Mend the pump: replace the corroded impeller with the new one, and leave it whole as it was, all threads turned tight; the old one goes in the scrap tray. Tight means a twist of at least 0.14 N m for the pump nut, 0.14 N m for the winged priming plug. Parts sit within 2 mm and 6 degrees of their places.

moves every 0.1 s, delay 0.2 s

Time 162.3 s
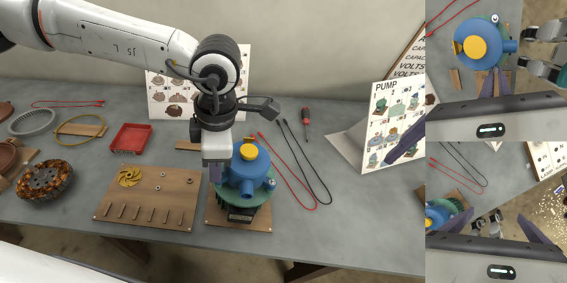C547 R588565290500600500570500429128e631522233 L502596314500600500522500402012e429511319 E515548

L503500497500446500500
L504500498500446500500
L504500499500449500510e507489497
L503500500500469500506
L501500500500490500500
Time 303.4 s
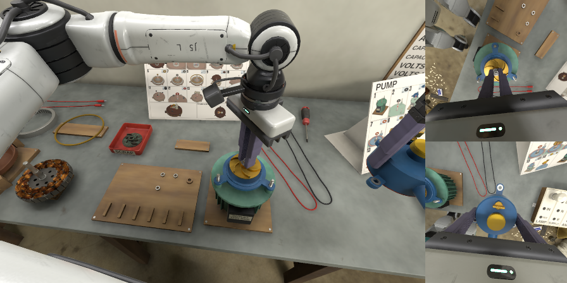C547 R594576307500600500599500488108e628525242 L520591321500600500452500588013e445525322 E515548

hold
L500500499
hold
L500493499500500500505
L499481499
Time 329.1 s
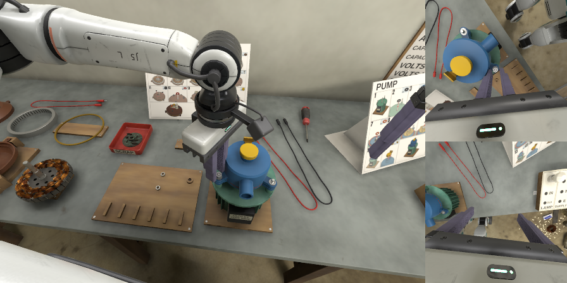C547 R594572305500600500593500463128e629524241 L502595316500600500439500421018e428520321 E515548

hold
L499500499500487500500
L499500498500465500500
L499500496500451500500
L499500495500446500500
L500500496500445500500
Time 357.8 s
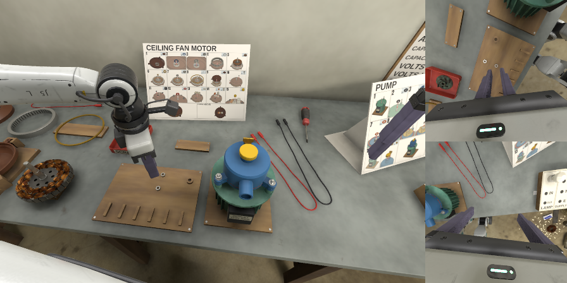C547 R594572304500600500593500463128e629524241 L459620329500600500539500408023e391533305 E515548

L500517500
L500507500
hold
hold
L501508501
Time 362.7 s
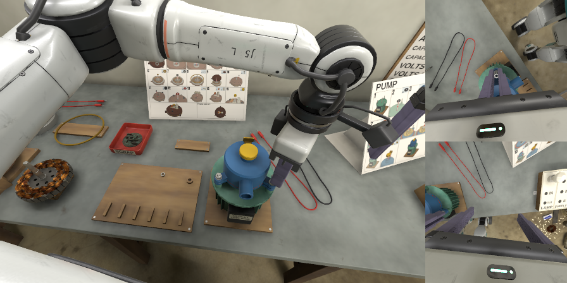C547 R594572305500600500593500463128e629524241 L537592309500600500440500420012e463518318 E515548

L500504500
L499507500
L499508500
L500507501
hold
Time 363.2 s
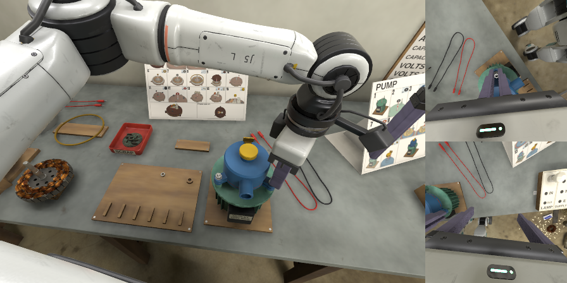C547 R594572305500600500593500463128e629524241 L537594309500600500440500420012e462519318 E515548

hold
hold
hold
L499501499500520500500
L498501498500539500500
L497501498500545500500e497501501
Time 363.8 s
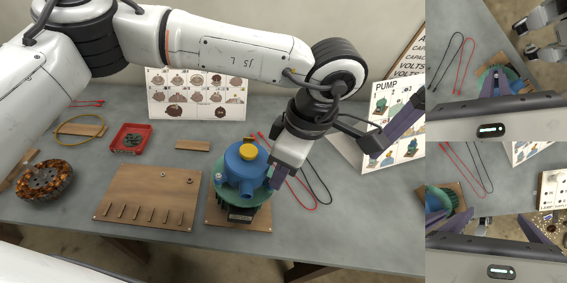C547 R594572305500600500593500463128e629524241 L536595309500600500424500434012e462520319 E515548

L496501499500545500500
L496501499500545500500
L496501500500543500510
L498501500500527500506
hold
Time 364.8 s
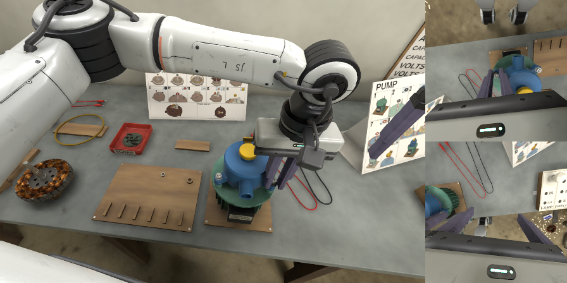C547 R594572305500600500593500463128e629524241 L535595308500600500400500497018e461522319 E515548

L504500502500446500500
L503499503500446500500
L503499503500446500500e501492498
L502500504500445500500
L501500504500445500500
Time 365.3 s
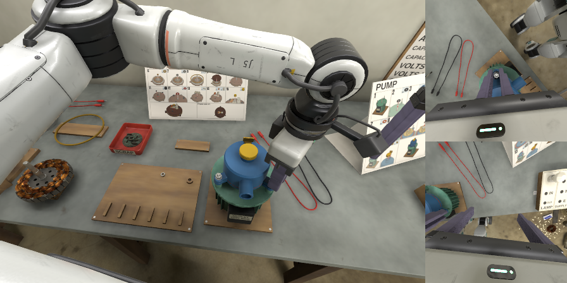C547 R594572305500600500593500463128e629524241 L537595310500600500461500408018e463519318 E515548

L500499504500446499500
L500499504500450499482
L500500502500469500500
hold
L500500500
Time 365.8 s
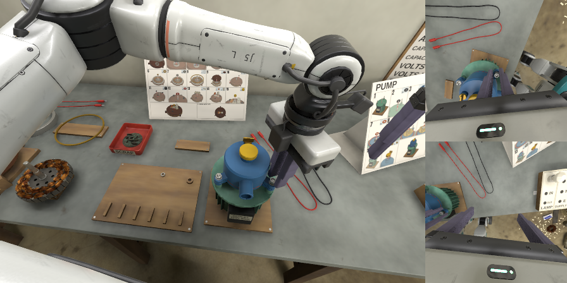C547 R594572305500600500593500463128e629524241 L537595311500600500539500408016e463517318 E515548

L500500500500500500500
hold
L500500500500504500500
L500500498500523500500
L500500497500544500500e501501500
L500500496500553500500
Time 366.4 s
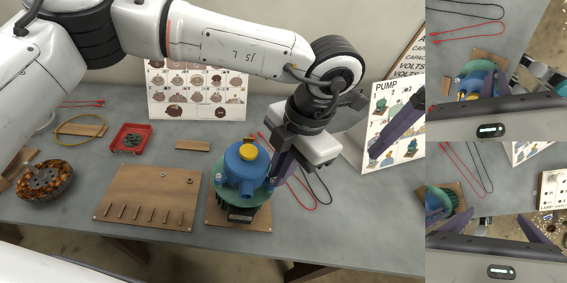C547 R594572305500600500593500463128e629524241 L537595311500600500532500405012e463517318 E515548

L499500496500554500500
L498500496500554500500
L497500497500554500500
L497500497500554500500
L496500498500554500500
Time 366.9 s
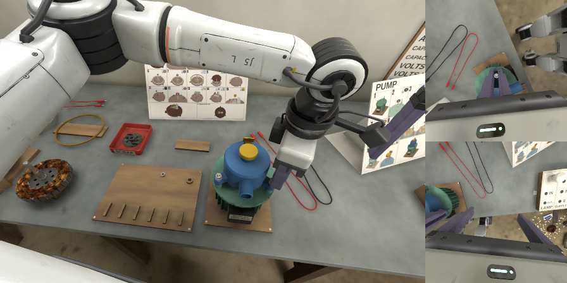C547 R594572304500600500593500463128e629524241 L537595309500600500437500423012e462520319 E515548

L496500499500554500500
L496500499500551500510
L497500500500531500506
L499500500500510500500
hold
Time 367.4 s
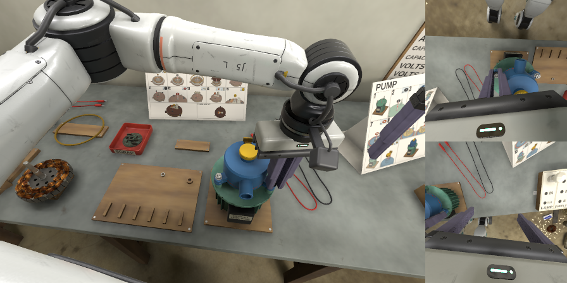C547 R594572305500600500593500463128e629524241 L535595308501600500400501509012e460523320 E515548

L499500501500496501500
L502500500500476500500
L504500500500456500500
L504500501500447500500e505490497
L504500502500446500500e504490497
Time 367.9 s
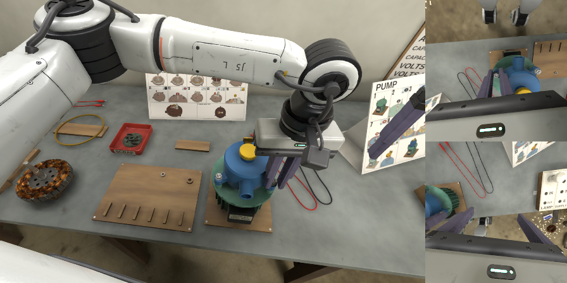C547 R594572305500600500593500463128e629524241 L535595308500600500403500478018e461522319 E515548

L503500503500446500500
L502500503500446500500
L502500504500446500500
L501500504500445499500
L500500504500445499500
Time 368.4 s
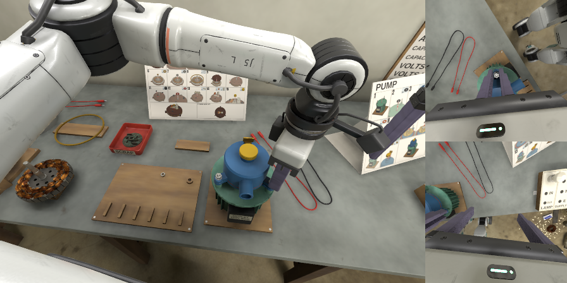C547 R594572304500600500593500463128e629524241 L537595310500600500460500408018e463518318 E515548

L499500504500450500482
L500500502500469500500
hold
L500500500500499500500
hold
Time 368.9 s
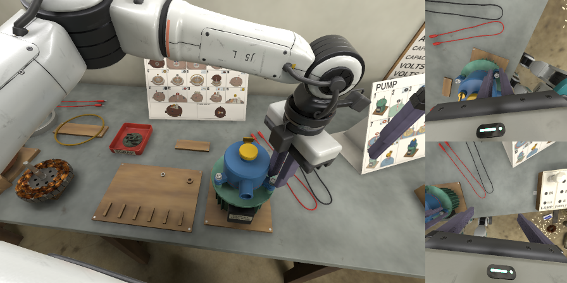C547 R594572305500600500593500463128e629524241 L537595311500600500539500408016e463516318 E515548

hold
L500500500500504500500
L500500498500523500500
L500500497500544500500
L500500496500553500500
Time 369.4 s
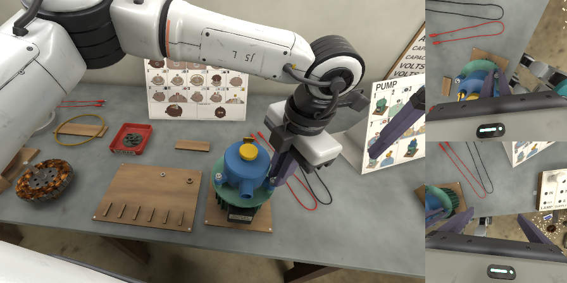C547 R594572305500600500593500463128e629524241 L537595311500600500524500403012e463517318 E515548

L499500496500554500500e500504501
L498500496500554500500
L497500497500554500500
L497500497500554501500
L496500498500554501500
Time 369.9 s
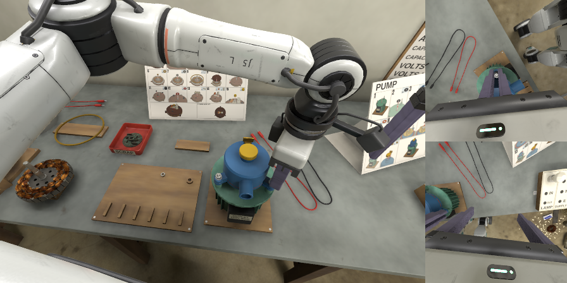C547 R594572305500600500593500463128e629524241 L536595309501600500429500430012e462520319 E515548

L496500499500554500500
L496500499500551500500
L497500500500531500500
L499500500500510500500
hold
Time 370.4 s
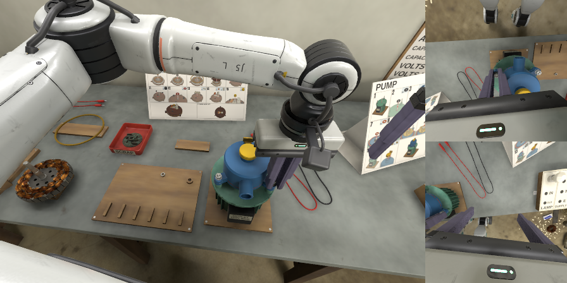C547 R594572305500600500593500463128e629524241 L535595308501600500401501512012e460523320 E515548

hold
L500500500500500500510
L500500500500500500506
hold
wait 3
L500500500500488500500
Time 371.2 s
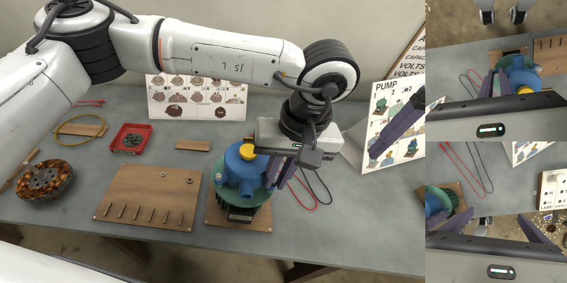C547 R594572305500600500593500463128e629524241 L535595308501600500401501512018e460523320 E515548

L502500500500465500500e504493498
L504500501500450500500
L504500501500446500500
L504500502500446500500
L503500503500446500500
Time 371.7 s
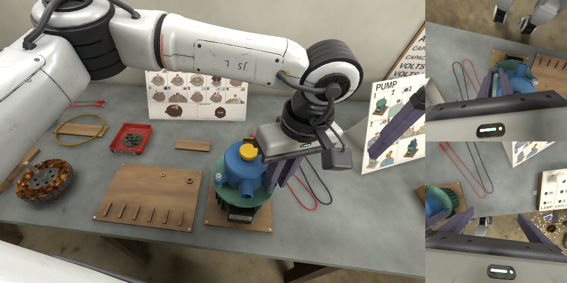C547 R594572305500600500593500463128e629524241 L536595308500600500409500458018e462521319 E515548

L502500503500446500500
L502500504500446500500
L501500504500446499500
L500500504500446499500e499490498
L499499503500458500482e500491498
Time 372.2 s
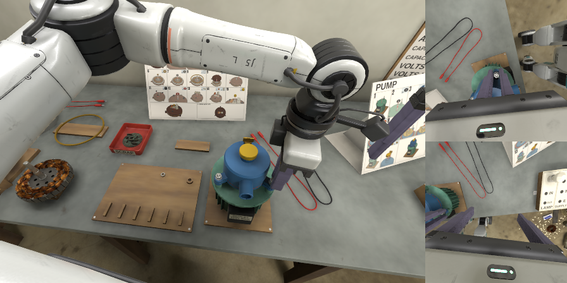C547 R594572305500600500593500463128e629524241 L537595310500600500501500400018e463518318 E515548

L500499502500480500500
hold
hold
hold
hold
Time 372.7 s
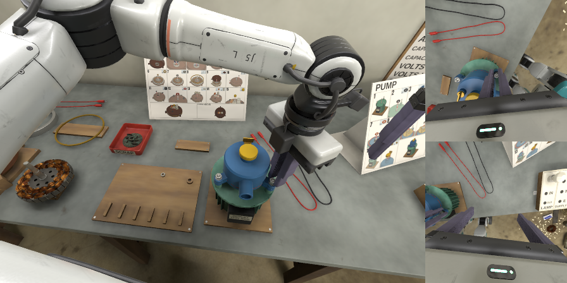C547 R594572305500600500593500463128e629525241 L537595311500600500539500408012e463516318 E515548

L500501499500513500500
L500501497500535500500
L500501496500549500500
L499501496500554500500
L498501496500555500500
L498501496500554500500
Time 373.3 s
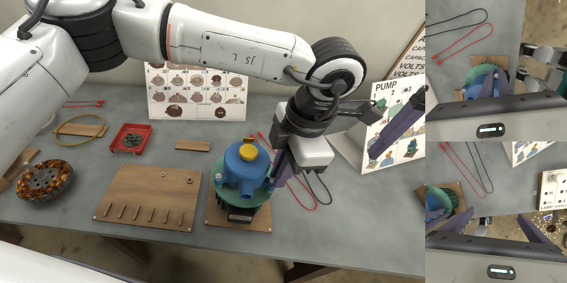C547 R594572305500600500593500463128e629525241 L537595310500600500474500404012e463519318 E515548

L497501497500554500500
L496501498500554500500
L496501498500554500500
L496501499500554500500
L496501500500542500510e497501501
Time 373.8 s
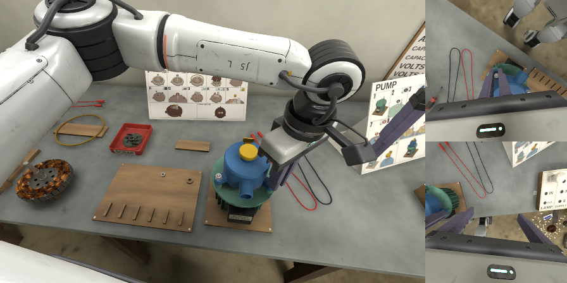C547 R594572305500600500593500463128e629525241 L536595308501600500407500464012e461523320 E515548

L498501500500520501506
hold
L500501500500500500500
hold
L500500500
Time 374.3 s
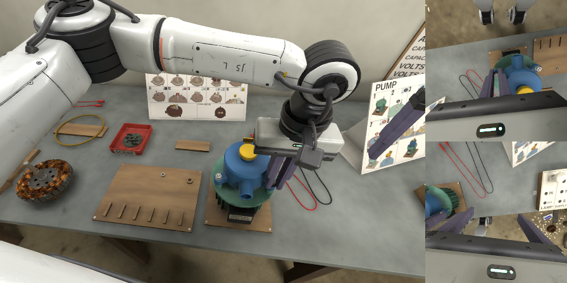C547 R594572305500600500593500463128e629525241 L535596308500600500401500513019e460523320 E515548

L501499500500487500500
L503500501500465500500
L504500501500450500500
L504500501500446500500
L503500502500446500500
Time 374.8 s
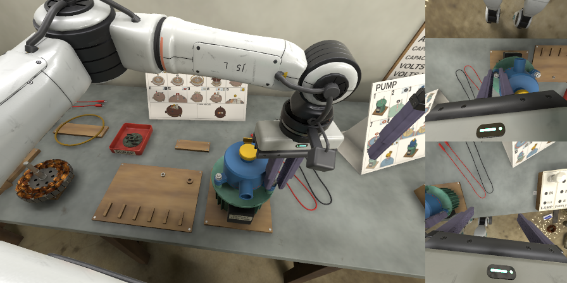C547 R594572305500600500593500463128e629525241 L535596308500600500403500478018e461522319 E515548

L503500503500446500500
L503500503500446500500
L502500504500445500500e500492498
L500500504500445500500e500491498
L500499504500446500500e499491498
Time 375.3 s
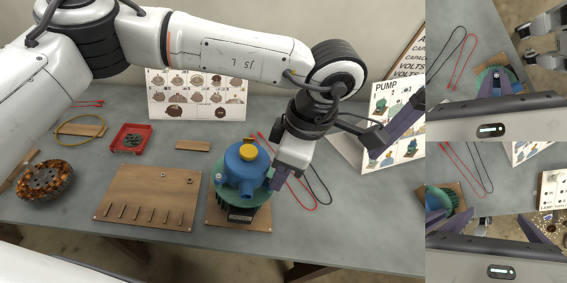C547 R594572305500600500593500463128e629525241 L537596310500600500470500404018e463519318 E515548

L500500503500459500482
L500500501501481500500
L500500500501495500500
hold
L500500500
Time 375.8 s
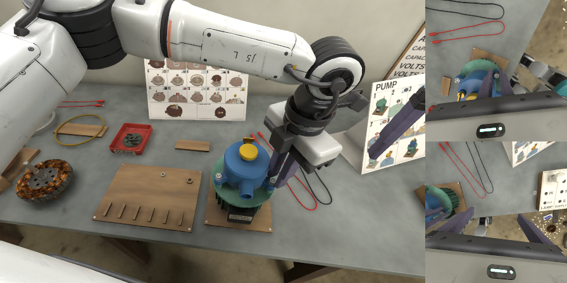C547 R594572304500600500593500463128e629524241 L537595311500600501539501408012e463516317 E515548

hold
L500500499500513500500
L500500497500535500500
L500500496499550500500
L499500496499554500500
L498500496500554500500
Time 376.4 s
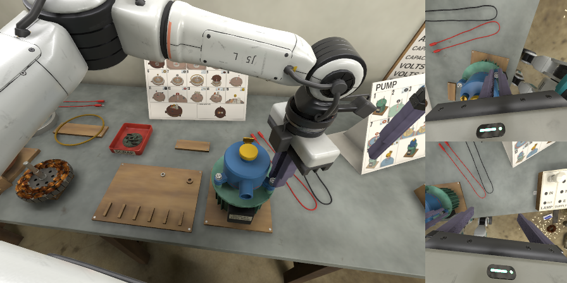C547 R594572305500600500593500463128e629524241 L537595310500600500494500400012e463518318 E515548

L498500496500554500500
L497500497500554500500
L496500498500554501500
L496500498500554501500
L496500499500554500500
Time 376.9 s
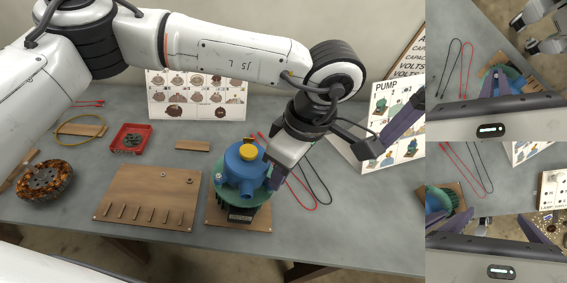C547 R594572305500600500593500463128e629524241 L536596308500600500411500455012e462522319 E515548

L496500500500542500510e497501501
L498500500500520501506
hold
hold
hold
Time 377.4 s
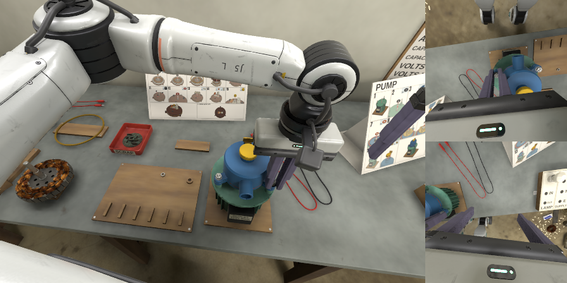C547 R594572305500600500593500463128e629524241 L535595308500600500401500513021e460523320 E515548

hold
L501500500500487500500
L503500500500465500500
L504500501500450500500
L504500502500446500500
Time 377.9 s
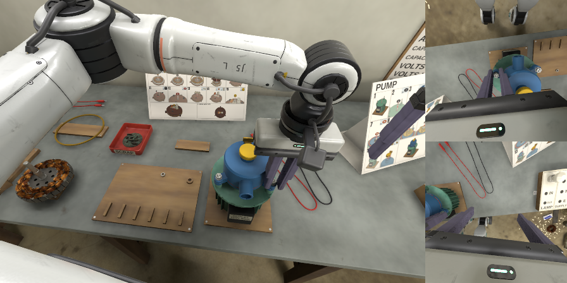C547 R594572305500600500593500463128e629524241 L535595308500600500400500497018e461522319 E515548

L503500502500446500500
L503500503500446499500
L503500503500446499500e501492498
L501500504500445500500
L500500504500445500500
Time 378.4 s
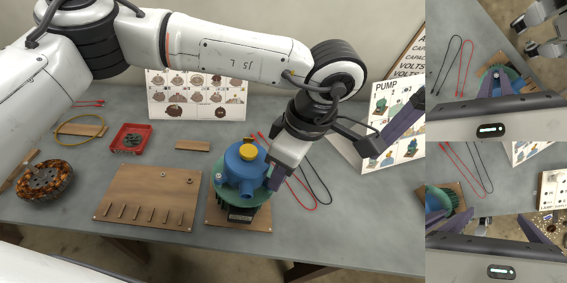C547 R594572305500600500593500463128e629525241 L537596309500600500451500413018e463519318 E515548

L500500504500446500500
L500500503500459500482
L500500501500481500500
L500500500500495500500
hold
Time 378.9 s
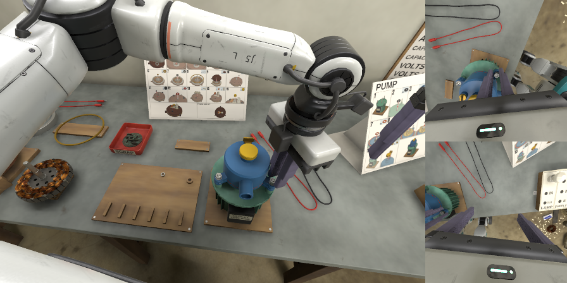C547 R594572305500600500593500463128e629524241 L537595311500600500537500407018e463517318 E515548

hold
hold
L500500499500513500500
L500500497500535500500
L500500496500550500500
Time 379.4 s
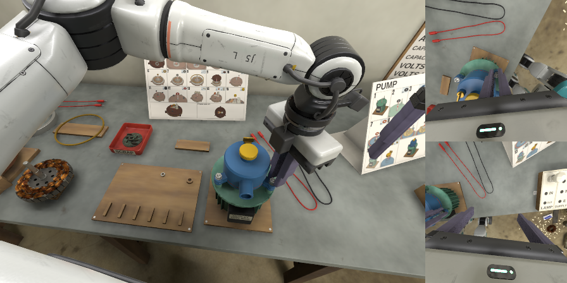C547 R594572305500600500593500463128e629524241 L537595311500600500531500405012e463517318 E515548

L500500496500554500500
L499500496500554500500
L498500496500554500500e499502501
L497500497500554500500
L497500497500554500500
